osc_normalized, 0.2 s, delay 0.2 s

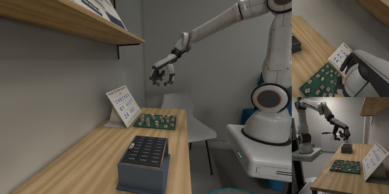R 533 -171 236, 3 1 -100, 98 21 3, 11, tips 24 43 155, 25 89 157, 9 61 105, -14 57 94, -31 55 85. Base. Camera 418 679 379, 24 -94 -24, -97 -24 -3

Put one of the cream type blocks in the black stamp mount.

[0.059, 0.042, -0.212, 0.004, -0.007, 0.045, 0.90, 0.000, 0.007, 0.002, -0.002, 0.006, 0.003, 0.000, 0.000, 0.000, 0.000, 0.000, 0.000, 0.000, 0.000, 0.000, 0.000, 0.000, 0.000]
